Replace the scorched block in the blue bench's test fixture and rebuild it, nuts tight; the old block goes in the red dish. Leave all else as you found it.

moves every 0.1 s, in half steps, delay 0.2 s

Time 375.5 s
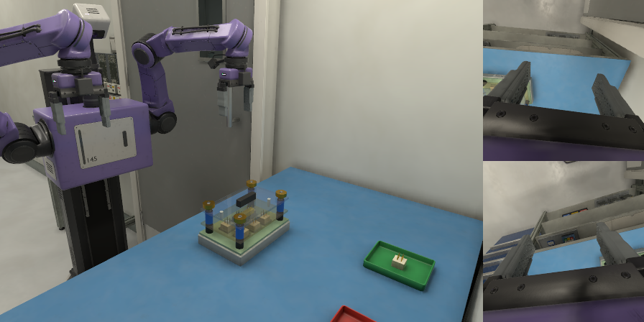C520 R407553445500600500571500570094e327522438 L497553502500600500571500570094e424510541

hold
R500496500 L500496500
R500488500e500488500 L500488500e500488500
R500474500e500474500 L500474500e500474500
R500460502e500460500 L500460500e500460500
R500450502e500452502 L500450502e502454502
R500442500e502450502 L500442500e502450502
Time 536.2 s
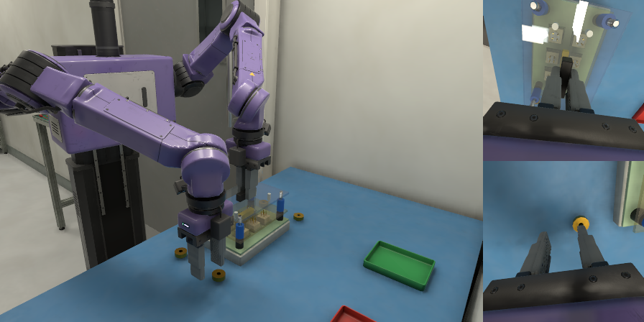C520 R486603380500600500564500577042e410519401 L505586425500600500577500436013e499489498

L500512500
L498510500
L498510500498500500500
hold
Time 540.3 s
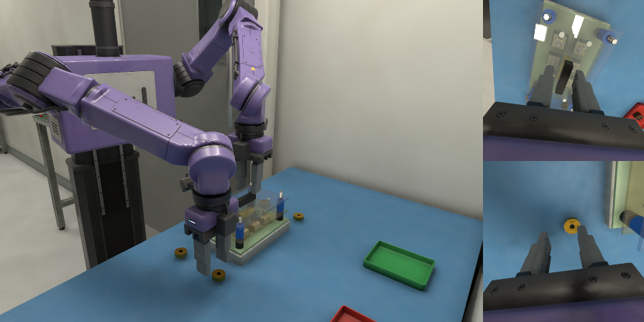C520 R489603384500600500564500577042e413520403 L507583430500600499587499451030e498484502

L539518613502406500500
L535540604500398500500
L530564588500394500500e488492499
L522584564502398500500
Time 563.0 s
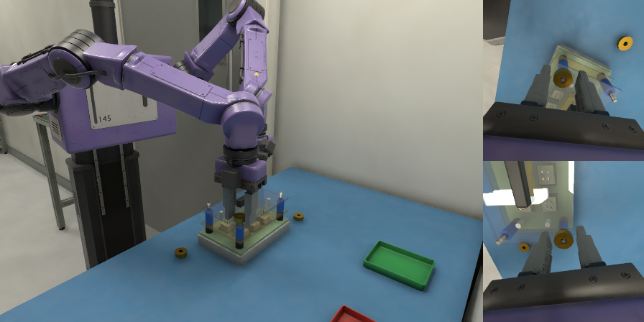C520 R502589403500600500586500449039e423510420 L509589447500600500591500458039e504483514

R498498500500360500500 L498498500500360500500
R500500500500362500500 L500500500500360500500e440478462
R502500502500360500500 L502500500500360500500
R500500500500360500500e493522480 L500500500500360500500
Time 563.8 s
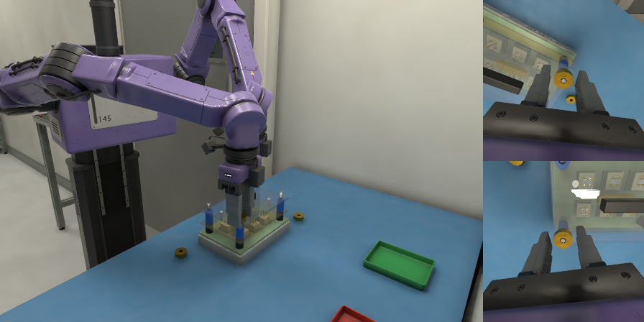C520 R501589403500600500539500592039e420516413 L509589447500600500529500596039e482475500

R500500500500460500500 L500500500500462500500
R500500498500554500500 L500500500500556500500
R500500500500616500500 L500500500500618500500
R500500500500636500500e505482512 L502500502500636500500e564500538
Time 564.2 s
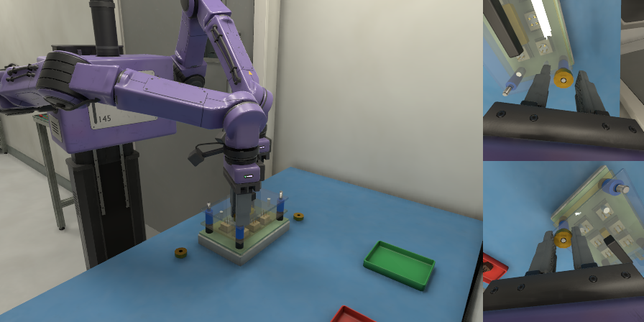C520 R501589403500600500471500596026e419519411 L509589447500600500460500592039e473475495

R500500500500640500500 L500500500500638500500
R500500500500640500500 L500500500500640500500
R500500500500640500500e505484514 L500500500500640502500
R500500500500640500500 L500500500500640502500
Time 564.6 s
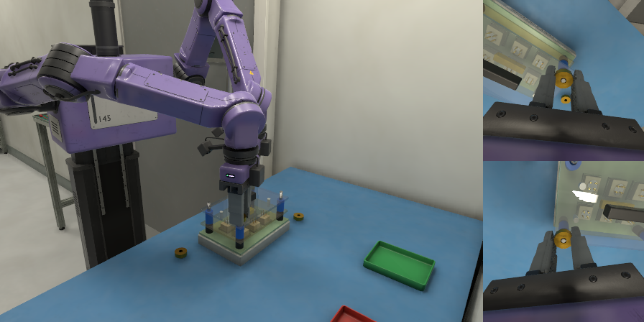C520 R501589403500600500548500588025e420516413 L509589447501600500539500592027e483475501

R500500500500640500500 L500500500500638502500
R500500500500640500500 L500500500500638500500
R500500500500640500500 L500500500500638500500e566536538
R500500500500624500514 L500500498500622500513
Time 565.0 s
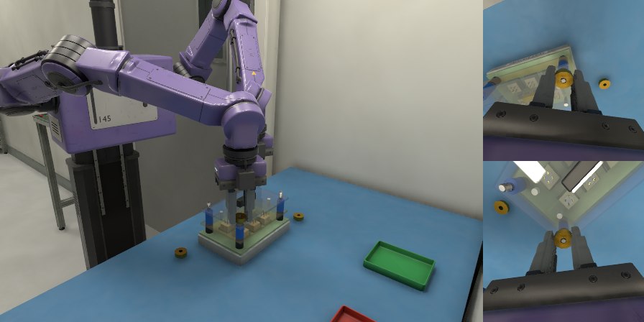C520 R501589403500600500599500517025e421512416 L509589447500600500596500527026e495478508

R500500500500540500500e502500502 L500500498500540500500
R500500500500446500500 L498502500500446502500
R498500498500382500500 L498500500500382500500
R498500496500364500500 L498498500500362500500
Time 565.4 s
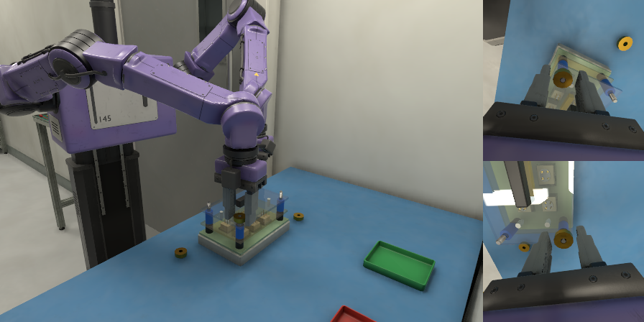C520 R502589403500600500586500449039e422510420 L509589447500600500591500459039e504483514

R498500500500360500500e491516479 L500498500500360500500
R500500500500360500500 L500500500500360500500
R502500500500360500500 L500500500500360500500e440484464
R500500500498360500500 L500500500500360500500
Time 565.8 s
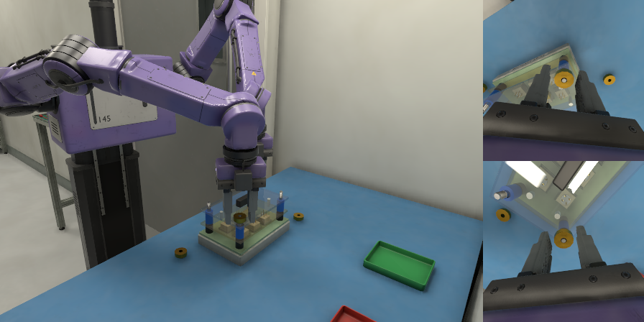C520 R501589402500600500596500527039e421513416 L508589447500600500593500537039e493477507

R498500500500362500500e491520481 L500500500500362500500
R500498500500362500500 L500498500500362500500
R500500500500362500500 L500498500500362500500
R500500500500376500461 L500500500500378500461
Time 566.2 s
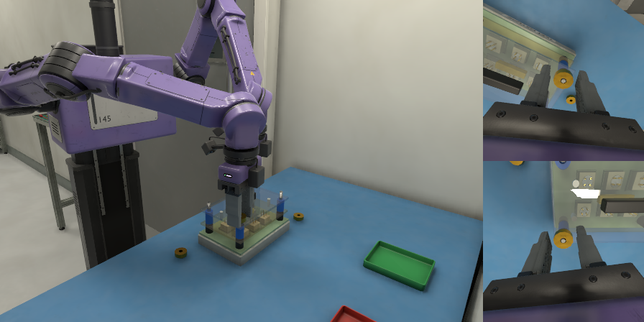C520 R501589403500600500539500592039e420516413 L509589447500600500529500596039e482475500

R500500500500460500500e496510494 L500500500500460500500
R500500500500554500500 L500500500500554500500
R500500500500618500500 L500500500500618500500
R500500500500636500500 L500500500500638500500
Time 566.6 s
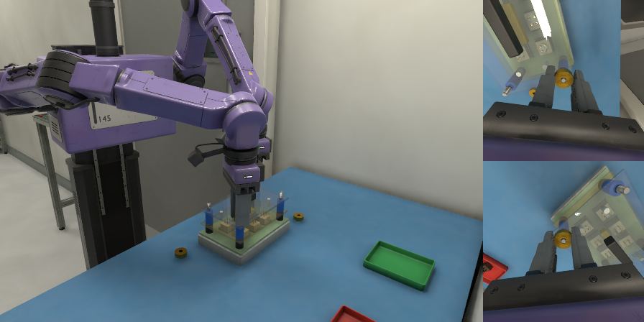C520 R501589402500600500471500596025e419519411 L509589447500600501460499592026e473475495

R500500500500640500500e505480514 L500500500500642500500e567504542
R500500500500640500500 L500500500500640502500
R500500500500640500500 L500500500500640502500
R500500500500640500500e507484516 L500500500500638502500
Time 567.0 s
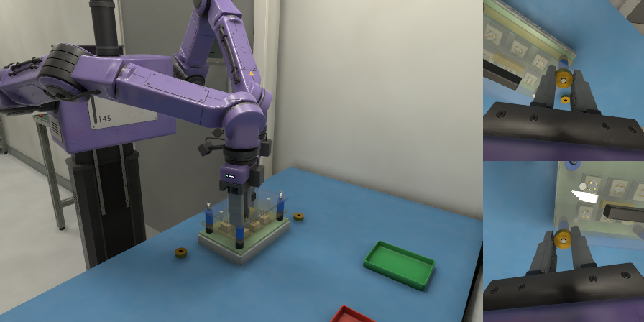C520 R501589403500600500548500588025e420516413 L509589447501600500539499592025e483475501

R500500500500640500500 L500500500500638502500
R500500500500640500500 L498500500500638502500
R500500500500638500500 L498500500500640502500
R500500500500622500514e507490514 L500500500500622500514
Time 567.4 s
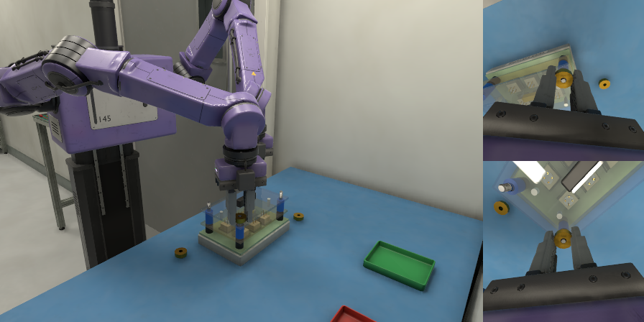C520 R501589403500600500599500517025e421513416 L509589447501600500596499527025e495478508

R500500500500540502500 L500500500500540500500
R500500500500446502500 L498500500500446502500e483490489
R498500498498382500500 L498500500500382502500
R498498498500364498500 L498498500500362500500
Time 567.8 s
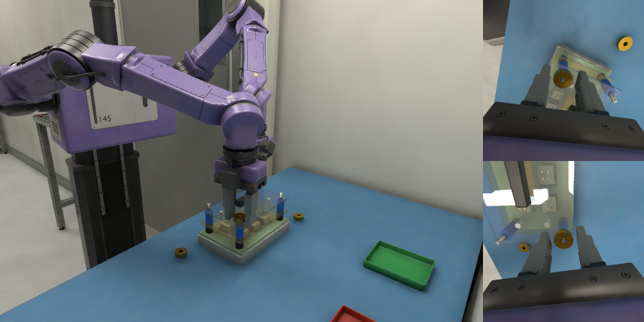C520 R502589403500600500586500449039e422511419 L509589447501600500591499459039e503483513

R498498500500360500500 L500498500500360500500
R500500500500360500500e493520480 L500498500500360500500e440478462
R502500500500360500500 L500500500500360500500
R500500500500362500500 L500500500500360500500
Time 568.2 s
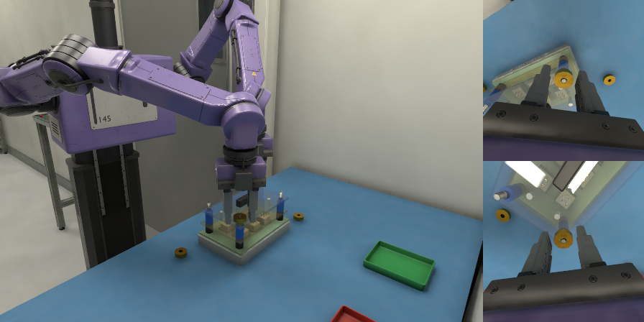C520 R501589402500600500596500527039e421513416 L508589447500600500593500537039e493477507

R500500500500362500500e493520484 L500500500500362500500
R498500500500360500500 L500498500500362500500
R500500500500360500500 L500500500500362500500
R500500500500368500500 L500500500500370500500
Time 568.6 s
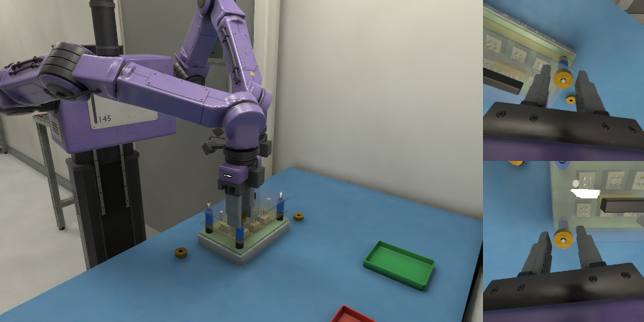C520 R501589403500600500539500592039e420516413 L509589447500600500529500596039e482475500

R500500500500410500500e495518490 L500500500500412500500
L500500500500458500500
L500500500
hold
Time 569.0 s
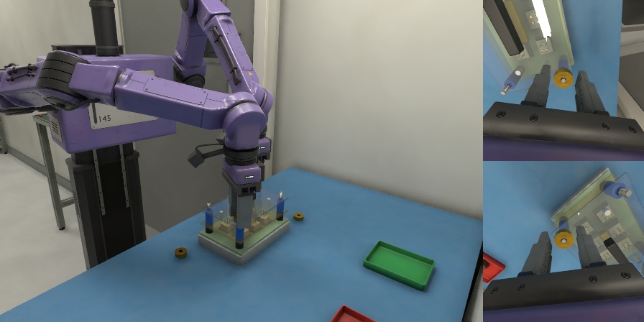C520 R501589402500600500461500592039e419520411 L509589447500600501452499587039e472475494

hold
R500500500500542500461 L498500500500544500461
R500500500500586500500 L498500500500586500500
R500500500500614500500 L500500500500614500500e552496531
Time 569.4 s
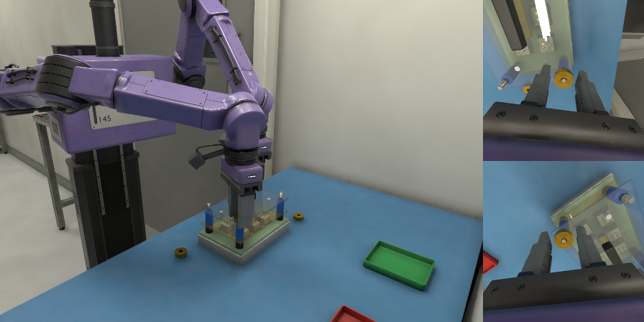C520 R501589402500600500457500590039e419521410 L509589447500600501447499585039e471475494

R500500500498620500500 L500500500500620500500
R500500500498620500500 L500500500500620500500
R500500500500620500500e505484512 L500500500500620502500
R500500500500618500500 L500500500500618502500
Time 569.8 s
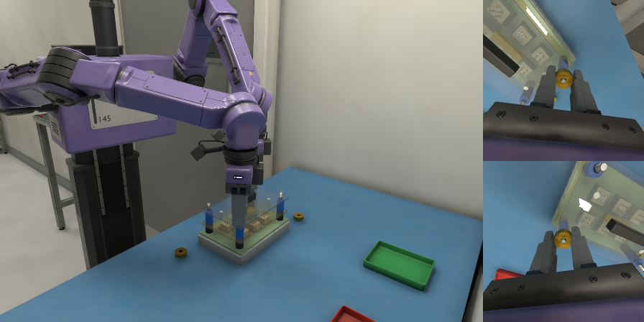C520 R501589403500600500518500598025e420517412 L509589447501600501507499600025e479475498

R500500500500618500500 L500500500500618502500
R500500500500620500500e507486514 L500500500500618502500
R500500500500620500500 L500500500500620502500
R500500500500620500500 L500500500500620502500
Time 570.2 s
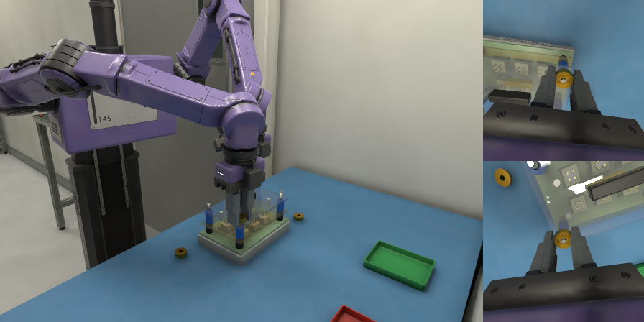C520 R501589403500600500581500559025e421514415 L509589447501600500574499567025e488476504

R500500500500618500500 L500500500500618500500e558528536
R500500500500618500500 L500500500500618500500
R500500500500606500514e505494512 L500500500500604500514
R500500500500534500500 L500500500500534500500
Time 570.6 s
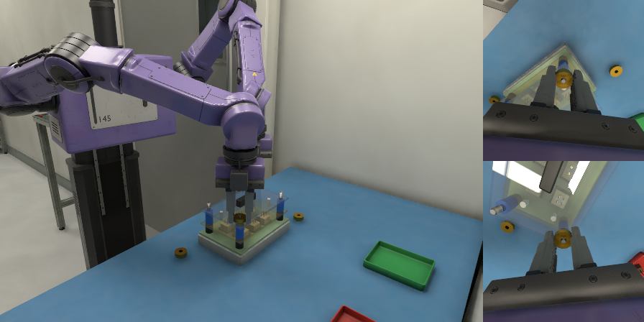C520 R501589403500600500599500486025e422511418 L509590447501600500600499496025e499480511

R500500498500454500500 L498500500500454502500
R498498498500400500500 L498498498500400500500
R498498498500384500500 L498498498500382500500
R500500500500380500500e493514482 L500498500500378500500e450474469
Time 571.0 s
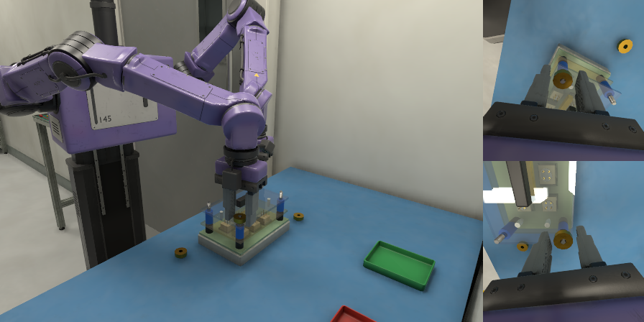C520 R502589403500600500591500458039e422511419 L509590447500600500595500468039e502482513

R500500502500380500500 L500500502500380500500
R500500500500380500500 L502500502500380500500
R500500502500380500500e493516484 L500500500500382500500
R498500500500380500500 L500500498500382500500
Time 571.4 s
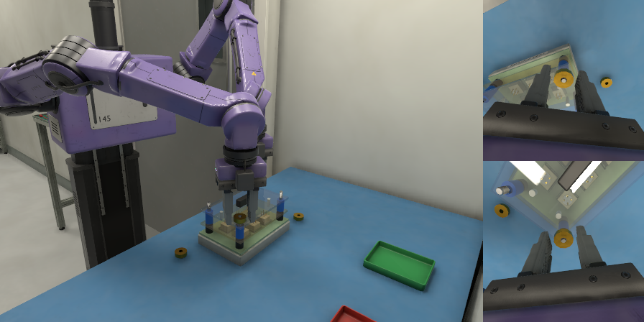C520 R501589402500600500595500532039e421513416 L509589447500600500591500542039e493477507

R500500500500382500500 L498500500500382500500
R500500500498382500500 L500500500500382500500
R500500500500382500500e493520486 L500498500500382500500
R500500500500380500500 L500500500500382500500
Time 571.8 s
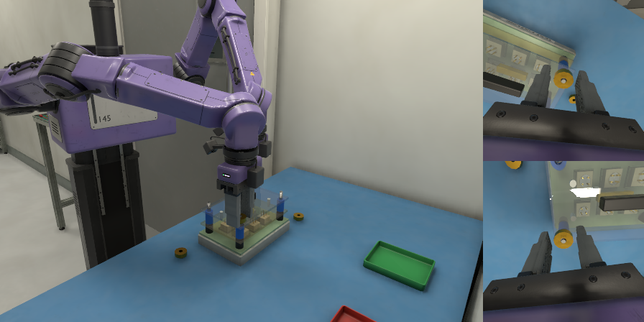C520 R501589403500600500545500589039e420516413 L509590447500600500536500593039e483475500

R500500500500394500461 L500500500500396500461
R500500500500470500500 L500500500500470500500
R500500500500554500500 L500500500500554500500
R500500500500610500500e503486508 L500500500500610500500e550496531
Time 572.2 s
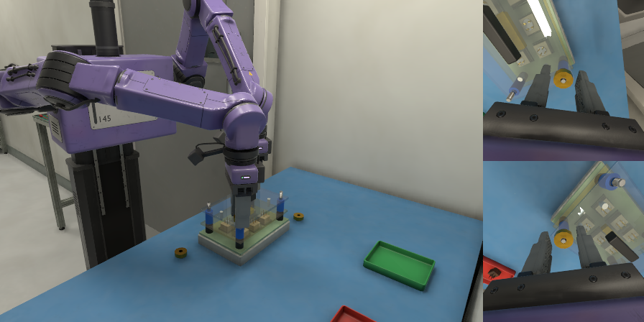C520 R501589402500600500473500596037e419519411 L509590447500600501463499593034e473475495

R500500500500624500500 L500500500500624500500
R500500500500612500500 L500500500500612500500
R500500500500596500500 L500500500500596502500
R500500500500586500500 L500500500500586502500
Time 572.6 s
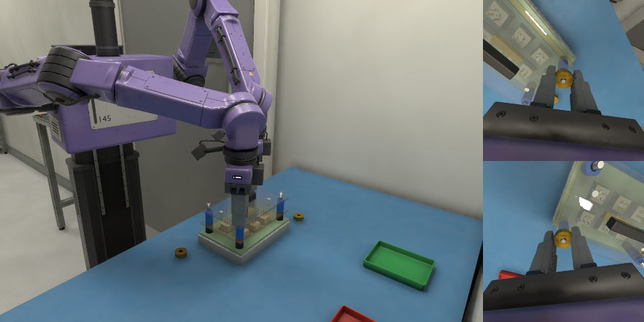C520 R501589403500600500522500598025e420517412 L509590447501600501511499599025e479475498

R500500500500584500500e503492508 L500500500500582502500
R500500500500584500500 L500500500500582500500
R500500500500582500500 L500498500500582500500
R500500500500582500500 L500500500500582500500
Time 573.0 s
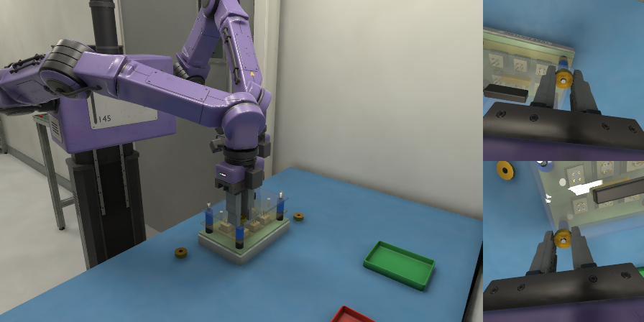C520 R501589402500600500573500569025e420515414 L509590447501600500565499576025e487476503

R500500500500582500500 L500500500500582502500
R500500500500582500500e503494508 L500500500500582502500
R500500500500582500500 L500498500500582500500
R500500500500582500500 L500500500500582500500e543522525
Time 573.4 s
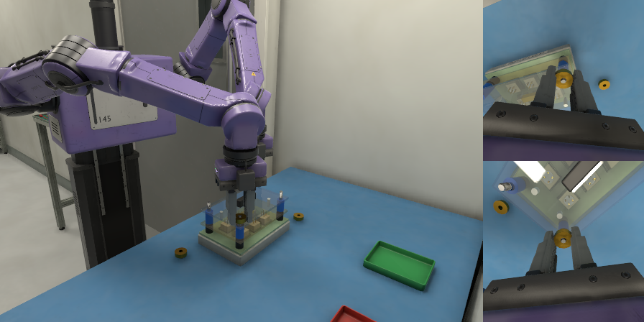C520 R501589402500600500598500522025e421513416 L509590447501600500595499532025e494478507

R500500500500582500500 L500500500500582500500
R500500500500584500500 L500500500500582500500
R500500500500576500514 L500498500500574500514
R500500500500484500500 L500500500500484500500
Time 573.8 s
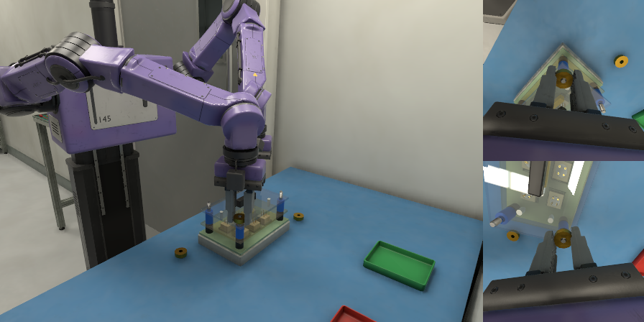C520 R501589402500600500595500470025e422511418 L509590447501600500598499479025e501481512

hold
hold
hold
hold
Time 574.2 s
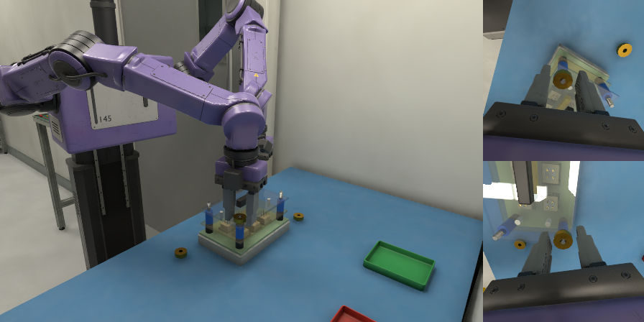C520 R502589403500600500593500462039e422511419 L509590447501600500596499471039e502482512

L500500502500456500500
L500500500500412500500e465480478
L498498500500382500500
L498498500500378500500
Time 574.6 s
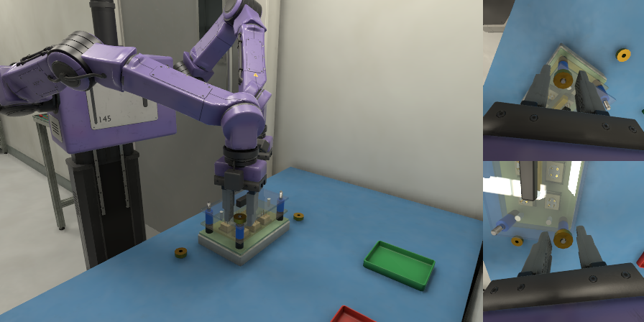C520 R502589403500600500593500464039e422511419 L509590447500600500598500480039e500481511

L500500500500378500500
L500500500500378500500
L500500500500376500500
L500500500500376500500
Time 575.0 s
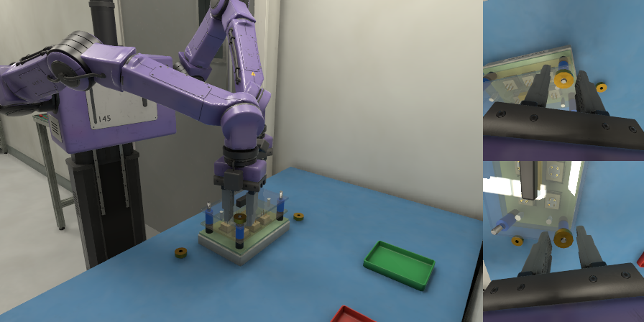C520 R501589402500600500593500464039e422511419 L508590447500600500584499554039e491477505

L500500500500378500500e452496471
L500498500500378500500
L500500500500378500500
L500500500500390500461
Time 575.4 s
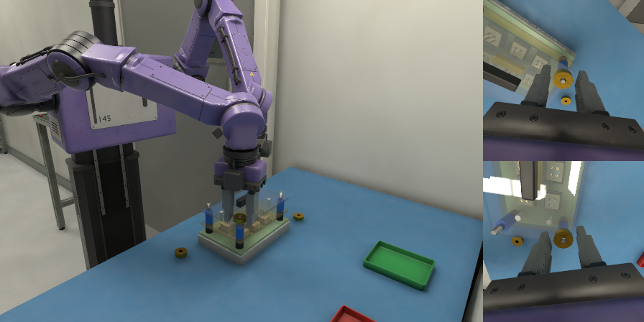C520 R501589402500600500593500464039e422511419 L509590447500600501520499598039e480475499

L500500500500454500500
L500498500500528500500
L500500500500576500500
L500500500500592500500
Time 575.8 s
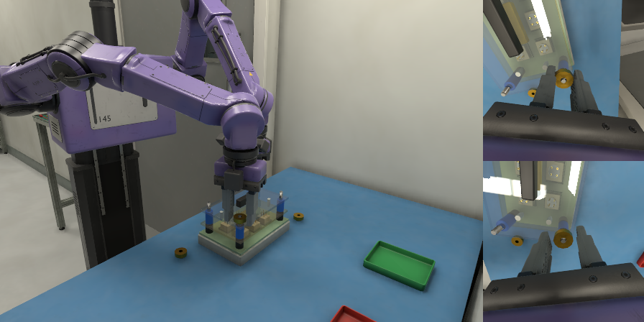C520 R501589402500600500593500464039e422511419 L509590447500600501457499590026e473475494

L500500500500594500500
L500500500500594500500e544502529
L500500500500596500500
L498500502500598500500
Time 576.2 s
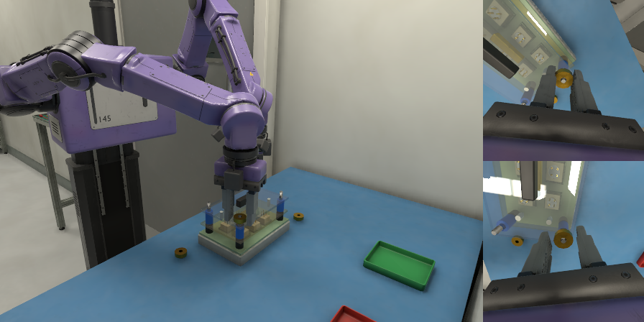C520 R501589403500600500593500464039e422511419 L509590447500600501507499600025e479475498

L500500502500598500500
L500500502500596500500
L500500500500594500500
L500500500500594500500
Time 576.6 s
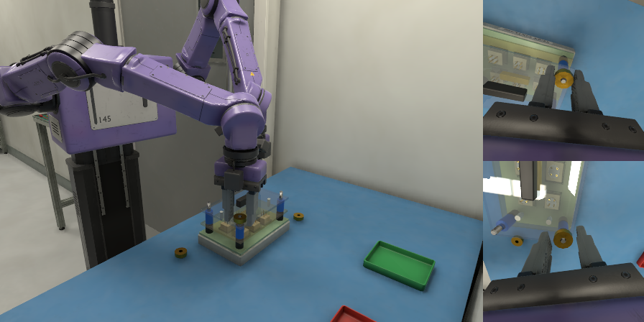C520 R501589402500600500593500464039e422511419 L509590447501600500563499578027e486476503

L500500500500594500500
L500500500500596500500e548520529
L500500500500596500500
L500500500500594500500
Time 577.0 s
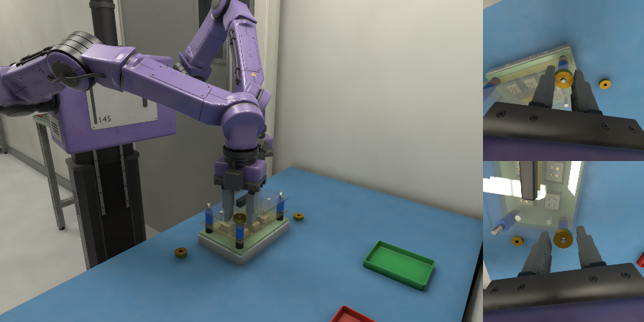C520 R501589402500600500593500464039e422511419 L509590447501600500596499530028e494478507

L500500500500592500500
L500500500500580500513
L500500500500518500500
L500500500500446500500e481488487
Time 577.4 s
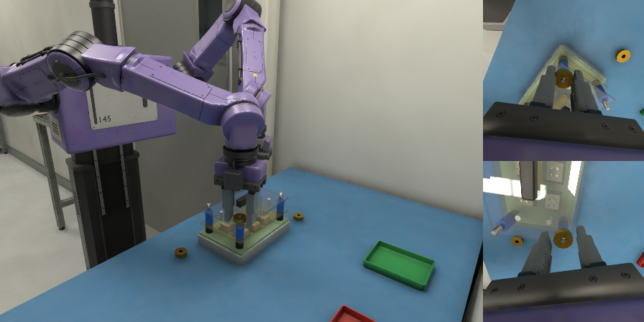C520 R501589402500600500593500464039e422511419 L509590447501600500595499470027e502482512

L498500500500396500500
L498500500500380500500
L500500500500378500500
L500498500500390500461
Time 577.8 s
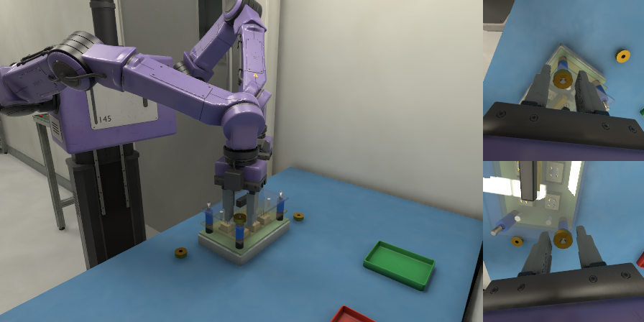C520 R501589403500600500593500464039e422511419 L509590447501600500599499486039e500481511

L502498500500454500500
L500500500500526500500
L500500500500576500500e541514525
L500500502500592500500
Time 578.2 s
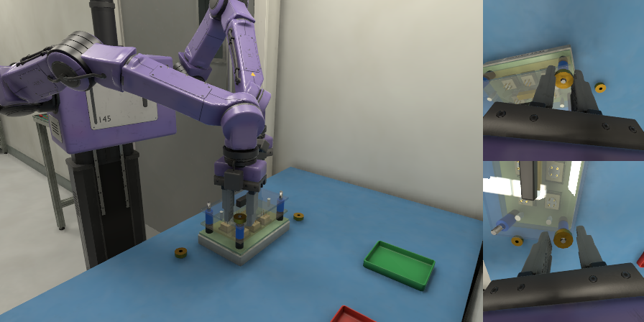C520 R501589402500600500593500464039e422511419 L509590447501600500588499548026e491477506

L500500502500594500500
L500500500500594500500
L500500500500592502500
L500500500500586500500
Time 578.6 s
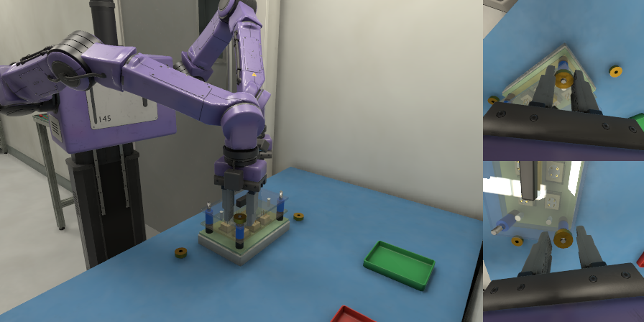C520 R501589402500600500593500464039e422511419 L509590447501600500600499498027e498480510

L500500500500560500500
hold
hold
hold
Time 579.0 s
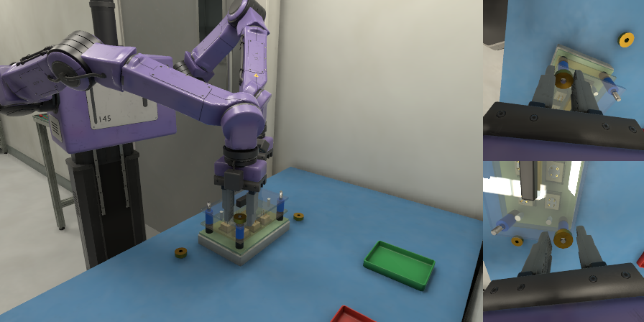C520 R501589403500600500593500464039e422511419 L509590447501600500586499449027e504484514

R500500500500500500461 L500500500500502500500
hold
hold
hold
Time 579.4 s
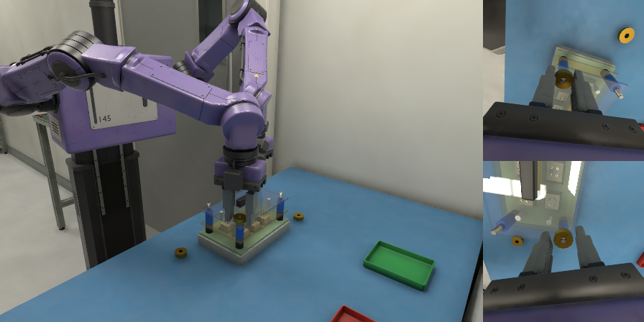C520 R501589402500600500593500464026e422511419 L509590447500600500584499446027e505484514

R500500500500502500500 L500500500500504500500
R500500500500512500500 L500500500500512500500
R500500500500520500500 L500500500500522500500
R500500500500516500500 L500500500500520500500
R500500500500510500500
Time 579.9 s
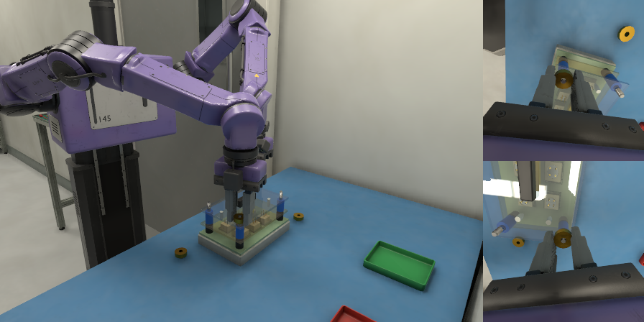C520 R501589402500600500592500460025e422511419 L509590447500600500582500443027e505484515

hold
hold
L498500500500520500500e512510507
L498500500500536500500
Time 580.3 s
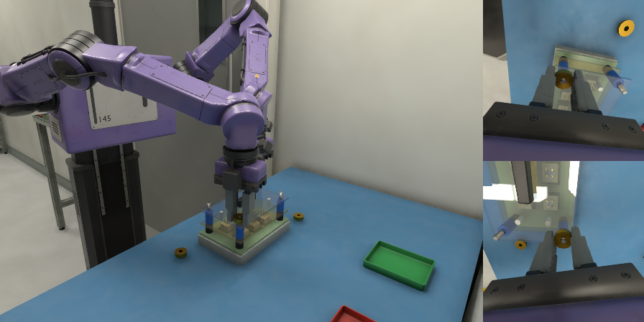C520 R501589403500600500590500456025e423511420 L509590447500600500578500438027e506485515

L500500500500532500500
L500500500500516500500
hold
hold
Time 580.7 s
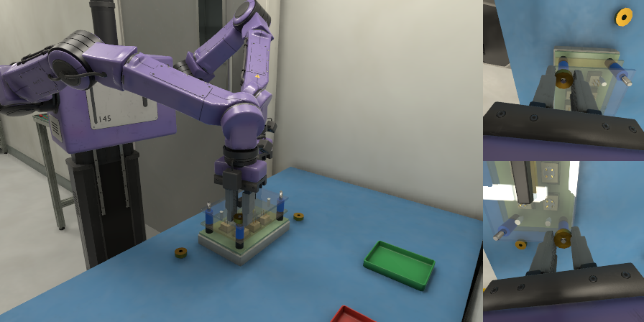C520 R501589403500600500590500456025e422511420 L509590447500600500567500426026e508487516

L500500500500458500513
L498500500500418500500
L498500500500390500500e456468473
L500500500500386500500
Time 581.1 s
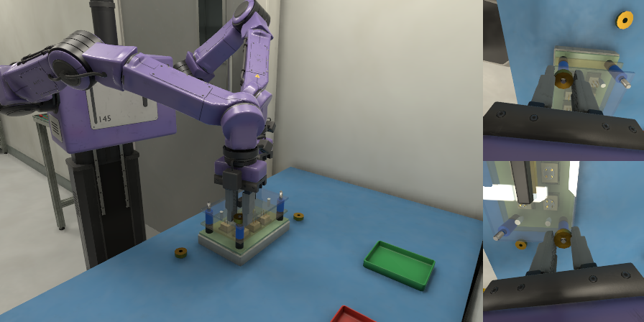C520 R501589403500600500590500455025e423511420 L509590447500600500576500435039e508486516

L502500500500384500500
L500498500500384500500
L500498500500384500500e452478469
L500498500500386500500
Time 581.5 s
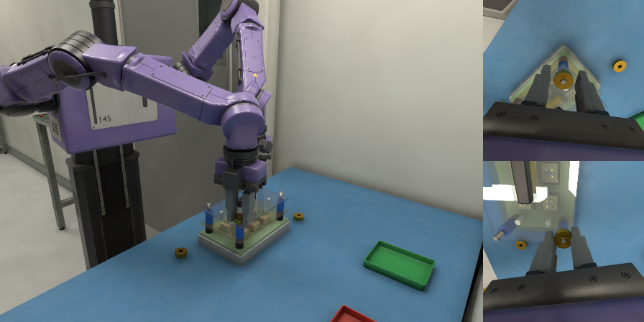C520 R501589403500600500589500455025e422511420 L509590447500600500600500503039e499480511

L500500500500386500500
L500500500500386500500
L500500500500386500500
L500500500500386500500
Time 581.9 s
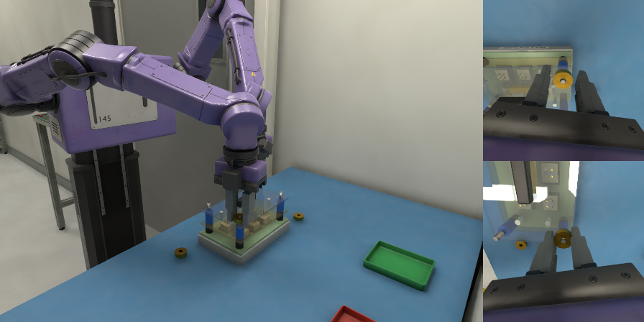C520 R501589403500600500589500455025e423511420 L509590447500600500571500570039e490476505

L500500500500386500500
L500500500500386500500
L500500500500386500500e457502475
L500500500500398500461
